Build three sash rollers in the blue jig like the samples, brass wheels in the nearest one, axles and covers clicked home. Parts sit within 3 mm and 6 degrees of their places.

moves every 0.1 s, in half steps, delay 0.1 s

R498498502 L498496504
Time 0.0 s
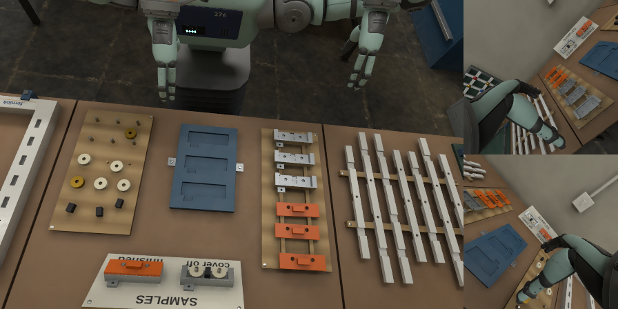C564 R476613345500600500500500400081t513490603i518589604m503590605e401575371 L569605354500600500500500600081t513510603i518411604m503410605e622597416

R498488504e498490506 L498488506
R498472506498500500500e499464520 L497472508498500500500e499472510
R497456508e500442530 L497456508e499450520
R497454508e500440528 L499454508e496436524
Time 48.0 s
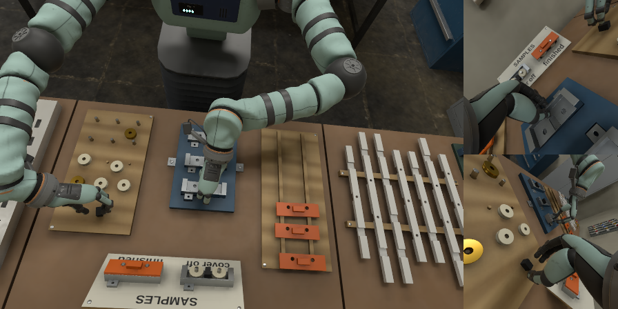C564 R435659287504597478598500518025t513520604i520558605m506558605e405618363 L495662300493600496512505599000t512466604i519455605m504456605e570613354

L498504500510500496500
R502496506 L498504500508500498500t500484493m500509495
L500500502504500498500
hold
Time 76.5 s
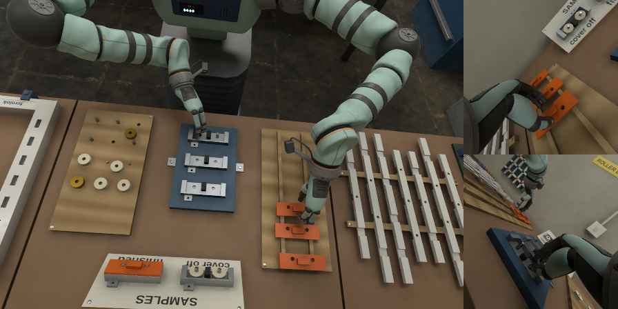C564 R490662345516588456530453417001t513534603i520547605m506548605e415598360 L555658292499600500502500600026t512480604i520442605m505441606e603606373

R498498504510500504500
R500496496526500511500
R502494490540500515500
R504492488544500515500
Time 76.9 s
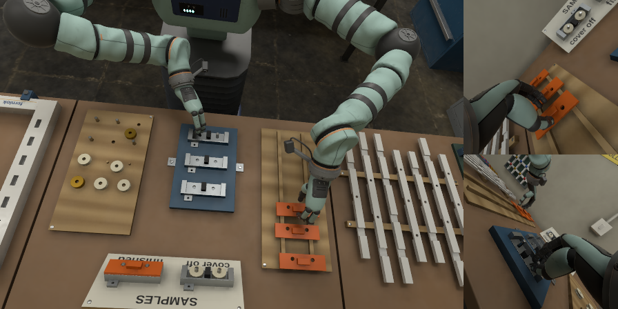C564 R489662345513592464532462413001t513534603i520547605m506548605e414595361 L555659292499600500502500600026t512480604i520442605m505441606e603606373

R504492488542500515500
R502494492534500513500t499503500i499498500
R502496494526500509500
Re506488502
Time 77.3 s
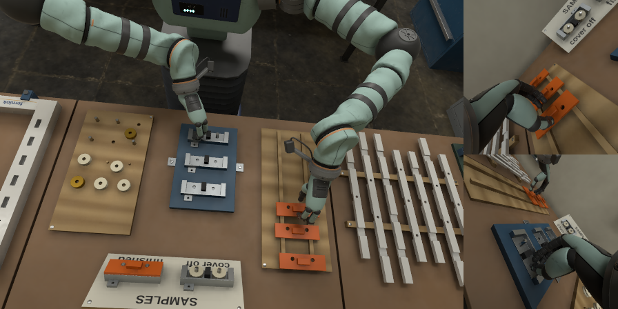C564 R490662343502600493534493406001t513534603i520547605m506548605e415585363 L555659292499600500502500600026t512480604i520442605m505441606e603606373

Rt500503499
R498496502500500500500t500502499i500499500
Rt500501500m500499500
Ri501500500
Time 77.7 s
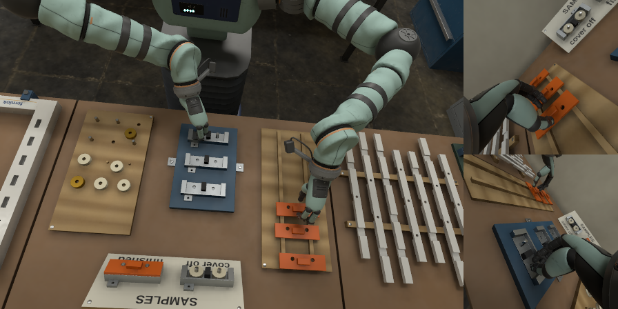C564 R491662343500600499535499406001t513534604i520547605m506548605e416583363 L555659292499600500502500600026t512480604i520442605m505441606e603606373

Rt500501500m499500500
R498498502t500501500i499500500m500500499
R498500502t500500499i499501500
Rt500499500i499502500m501501500
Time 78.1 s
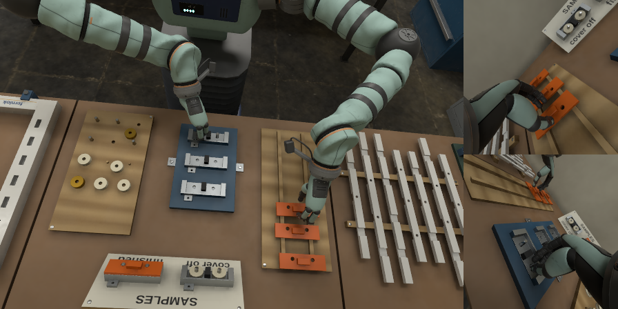C564 R490662343500600499535499406002t512533604i520547605m505549605e416583363 L555659292499600500502500600026t512480604i520442605m505441606e603606373

Rt500498500i500502500m500502500
R498490502t500497500i500503500m500503500
R498484502t500493500i500506500m500507500
R500478502504500502500t500492500i500506500
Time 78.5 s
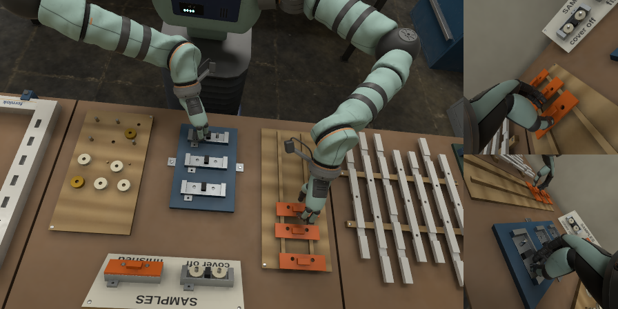C564 R490662343500600499535499406006t512532604i520550605m506550604e416583363 L555659292499600500502500600026t512480604i520442605m505441606e603606373

R500478500508500502500m500504501
R506484484512500504500t500496500
R511494470514500504500
R507506478
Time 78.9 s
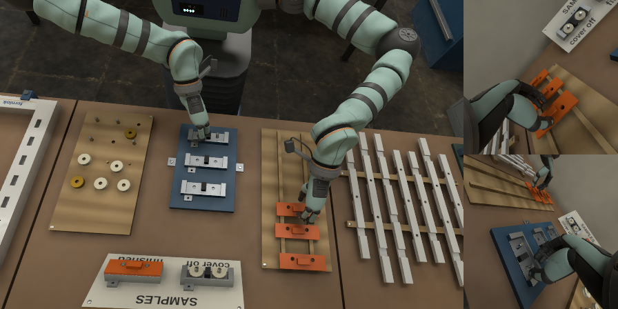C564 R491658341498600505534505406019t512524604i520555605m506556605e416580364 L555658292499600500502500600026t512480604i520442605m505441606e603606373

R500514492
R498514500
R496516502
R496520500t501500500
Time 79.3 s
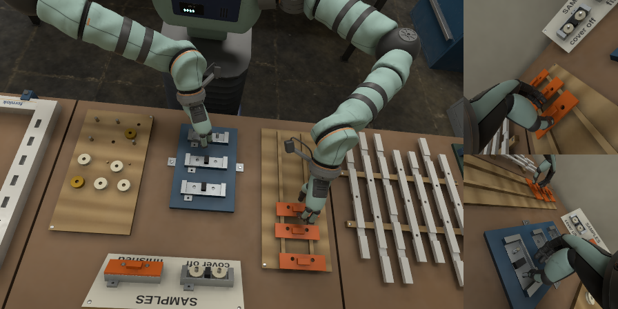C564 R492660338497600509535509407020t512523604i520555605m506556605e418582363 L555658292499600500502500600026t512480604i520442605m505441606e603606373

R494524498
R494526498t501500501
R498500498500500500500t501499501i500501500m500501500 L498500498
hold
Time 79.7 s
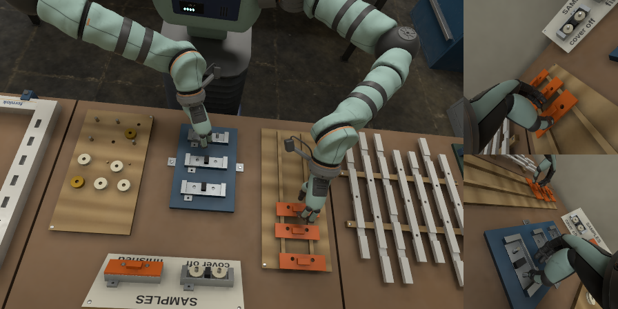C564 R492660338497600509535510407021t512522604i520555605m506556605e418582363 L555658292499600500502500600026t512480604i520442605m505441606e602606373

Rt501499501
hold
hold
R498500504t500501500
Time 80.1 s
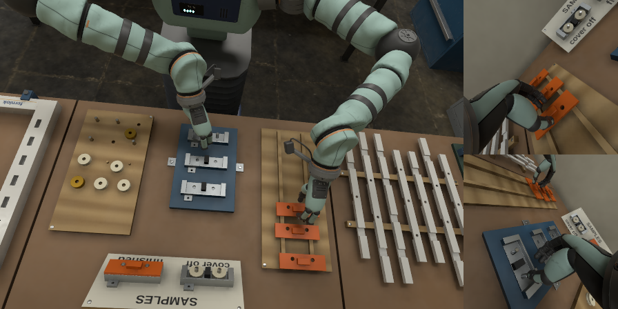C564 R492660337497599510535511407023t513521605i520556605m506557605e418582363 L555659292499600500502500600026t512480604i520442605m505441606e603606373

R498498502t500503500i500497500m500497500
R498488504t500505499i500498499m500498499
R492476510498500500500t501507498i500497499m500497499
R464478515496496500500t500507498i500497499m500497499
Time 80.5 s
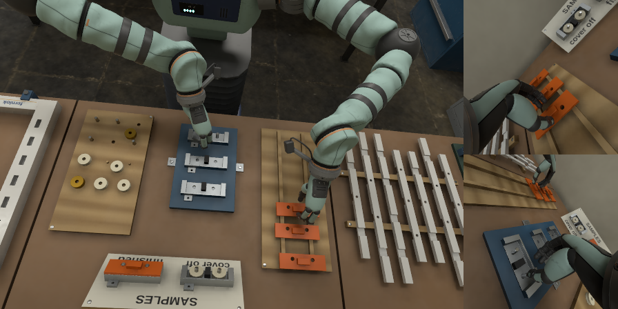C564 R492659338497599510535510407020t513523605i520555605m506556605e418581364 L555659292499600500502500600026t512480604i520442605m505441606e603606373

R432490518496490500500t500499500i500500501m500499500
R407498522498484498500m500500501
R397498522496480498500
R395500524496480498500
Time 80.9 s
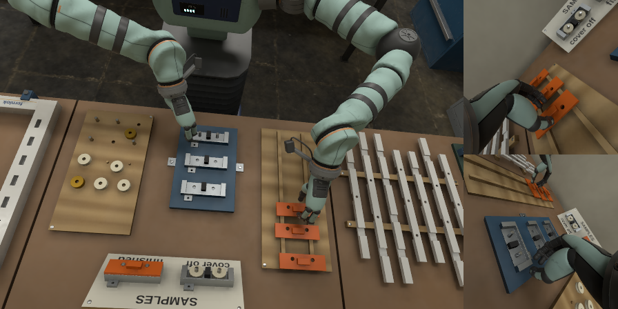C564 R482656341497600507540508408013t513528603i520553605m506553605e403581369 L555659292499600500502500600026t512480604i520442605m505441606e603606373

R397500524496478498500
R397498524496478498500e402512588
R397498524496478498500e416506596
R399500524496480498500
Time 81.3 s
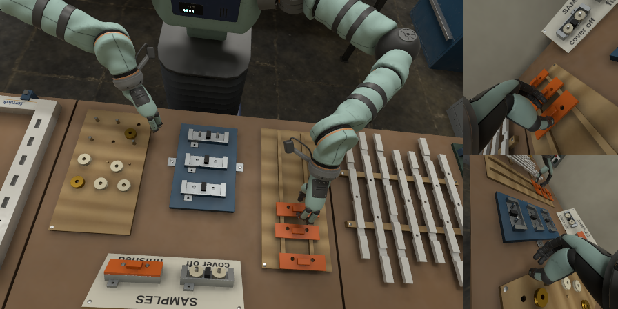C564 R457657346499600503556503417016t513525604i520554606m506554606e379584386 L554659292499600500502500600026t512480604i520442605m505441606e603606373

R403504522496482498500
R426512516498486500500
R452518509500490500500
R478512505500494500500
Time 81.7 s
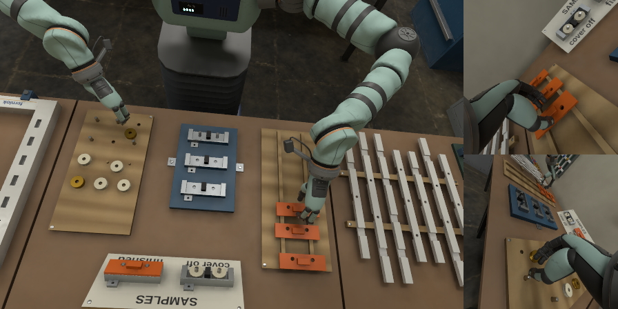C564 R437658350501600500566499425016t513525604i520554606m506554606e365586406 L554658292499600500502500600026t512480604i520442605m505441606e603606373

R494502502
R500498502500500502500
hold
hold
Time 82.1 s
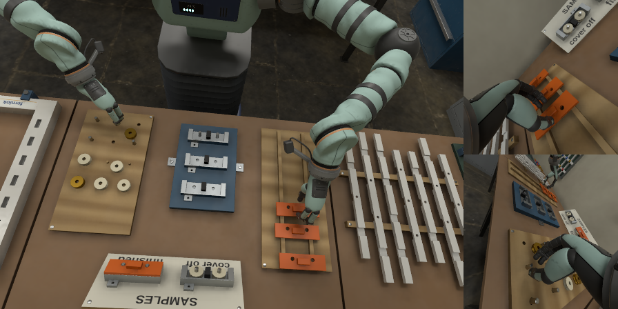C564 R434660350501600500568499427016t513525604i520554606m506554606e364587409 L554659292499600500502500600026t512480604i520442605m505441606e603606373

hold
hold
R502498502
R504498502
hold
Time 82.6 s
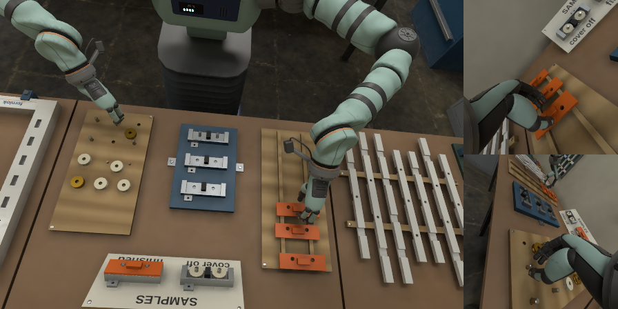C564 R434660350500600500568499427016t513525604i520554606m506554606e364587409 L554659292499600500502500600026t512480604i520442605m505441606e603606373

hold
hold
R500506502t500504501i500494500m500494500
R500514502
R500516502t500504500
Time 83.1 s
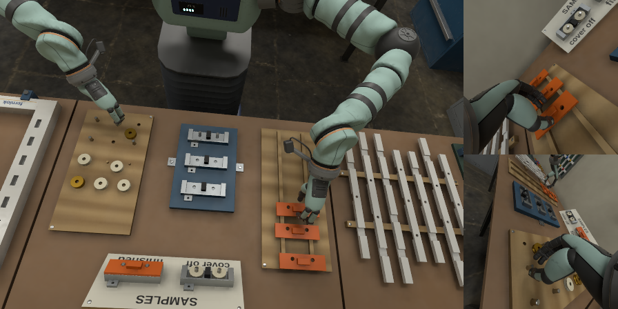C564 R434661350500600500568500427015t513526604i520553606m506553606e365587408 L554659292499600500502500600026t512480604i520442605m505441606e603606373

R500512502t500503499i500497499m500498499
R500508502t500503500
R500504502t500502500
Rt499500500
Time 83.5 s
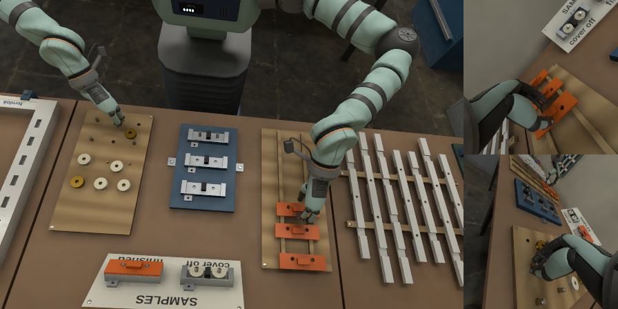C564 R434664350500600500568500427005t513530604i520547605m506548605e365588407 L554659292499600500502500600026t512480604i520442605m505441606e603606373

Rt500504498i500498499m499497499
Rt500503499i500498500m499498500
Ri500498500m500498500
Ri500498500
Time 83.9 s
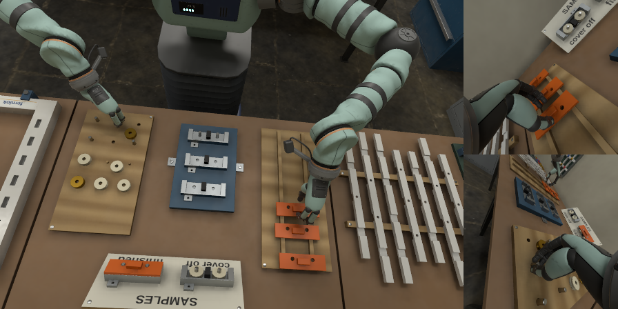C564 R434665350500600500568500427002t513532604i520547605m505547604e365588407 L554659292499600500502500600026t512480604i520442605m505441606e603606373

hold
R502494502t500502499m500498499
R502486502
R504474502t500501500m500499500
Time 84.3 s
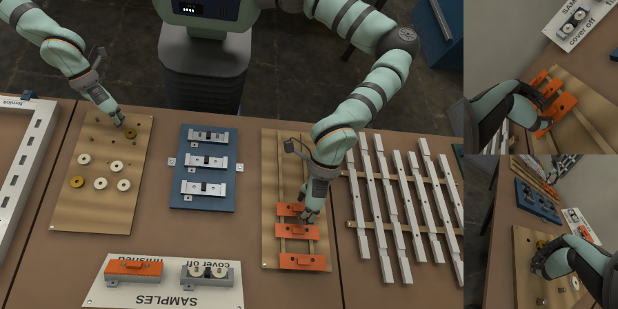C564 R434665350500600500568500427002t513532604i520546605m506546605e365588407 L554659292499600500502500600026t512480604i520442605m505441606e603606373

R516456496500502500500
R536446489500504498500t500502500
R568460480500506498500e535478439
R593480470498508500500t500501500
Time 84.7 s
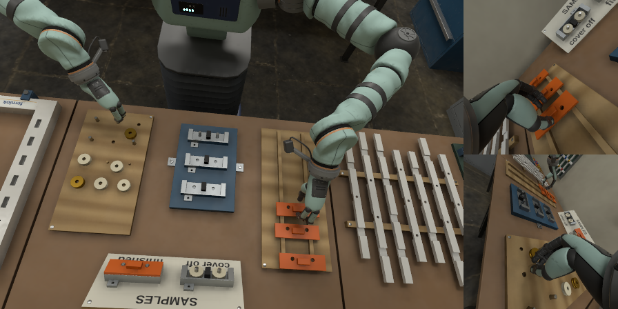C564 R438656349501600500567499426002t513531604i520546605m506546605e366585406 L554658292499600500502500600026t512480604i520442605m505441606e603606373

R605490466498508500500
R607494466498508498500
R605496468496510496500
R605496468496510496500
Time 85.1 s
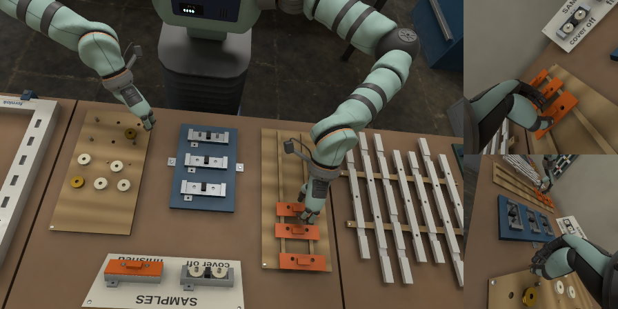C564 R457654342501600500563499422002t513531605i520546605m506546605e380583385 L554659292499600500502500600026t512480604i520442605m505441606e603606373

R603496466496508498500e596500426
R603496466496508498500
R605498466496508498500
R601498468496508498500t501501500
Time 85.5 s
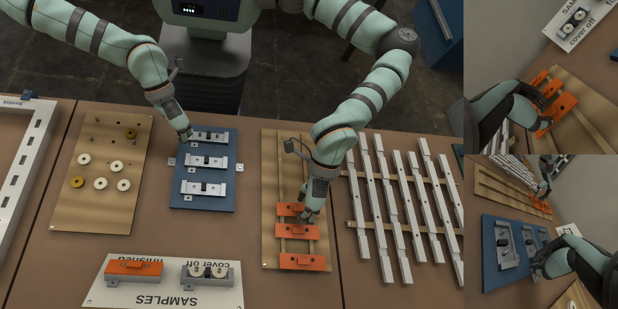C564 R483654334502600497557497418002t513531605i520546605m506546605e401583369 L554659292499600500502500600026t512480604i520442605m505441606e603606373

R581496474496506496500
R556496483498504496500
R528498493
hold
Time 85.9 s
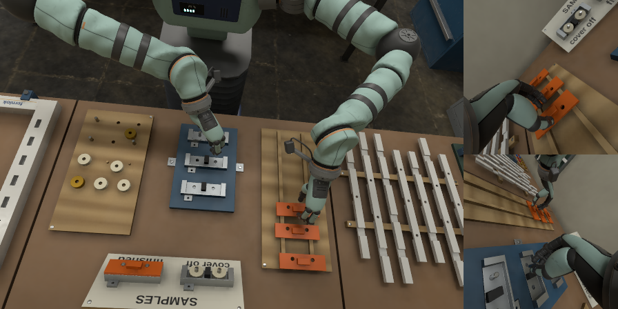C564 R501654328503600496553495415002t513531605i520546605m506546605e418585362 L555659292499600500502500600026t512480604i520442605m505441606e603606373

R498496500
hold
hold
hold
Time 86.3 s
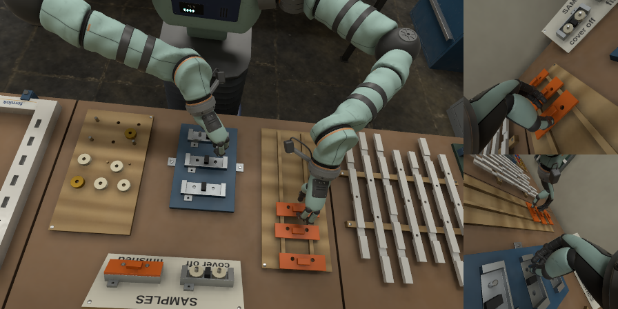C564 R502654327503600496553495415002t513531605i520546605m506546605e419585362 L555659292499600500502500600026t512480604i520442605m505441606e603606373

hold
Rt500501499
hold
hold
hold
